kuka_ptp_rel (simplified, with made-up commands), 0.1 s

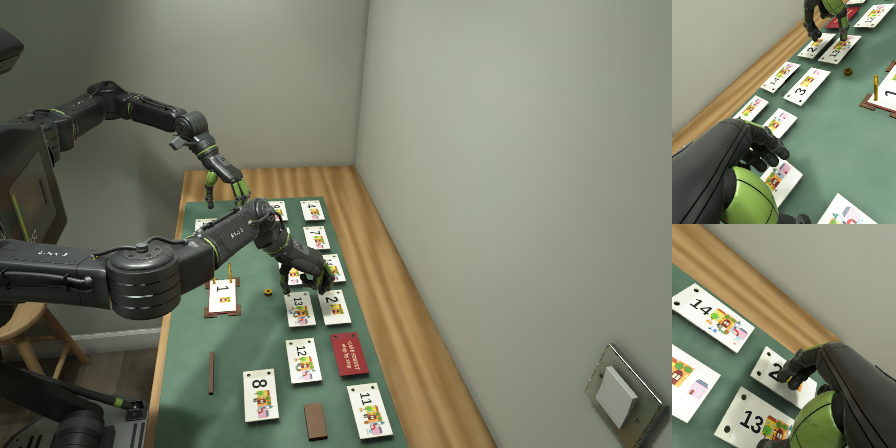R joints 93 21 -103 82 59 -63 72, 609 -59 890, -1 0 -100, 100 0 -1, 60, tips 15 9 124, 23 84 125, 6 84 125, -10 40 66, -21 39 60. L joints 83 76 -85 118 88 -50 18, 438 250 926, -9 -19 -98, -89 45 0, 60, tips 15 -10 125, 21 -84 126, 4 -84 125, -12 -85 122, -28 -87 109. Torso joints 372. Base. Camera 482 -882 1587, 19 82 -53, 98 -19 6

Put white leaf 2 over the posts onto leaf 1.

R: PTP_REL {A1 -0.63, A2 -1.34, A3 0.40, A4 -5.42, A5 1.78, A6 1.82, A7 -4.13}
L: PTP_REL {A1 0.10, A2 0.03, A3 0.06, A4 0.04, A5 0.08, A6 -0.12, A7 0.01}
L: GRIP(60.3)
SET_torso({t1 -0.8})
